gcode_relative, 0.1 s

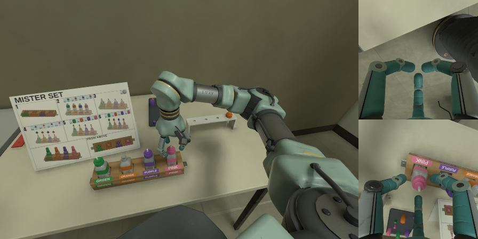R 435 -216 127, 0 0 -100, 57 82 0, 53, tips 0 -35 147, 30 17 147, -30 17 147. L 398 288 206, 0 0 -100, -19 -98 0, 15, tips 0 16 132, 14 -8 132, -14 -8 132. Base. Camera 99 -44 571, 66 -40 -64, -52 -86 0

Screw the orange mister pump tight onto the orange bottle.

T1 G91 G1 X3.3 Y-17.8 Z8.3 A0.0 B0.0 C11.2 S53.5
T2 G91 G1 X0.0 Y0.0 Z0.0 A0.0 B0.0 C0.0 S15.7
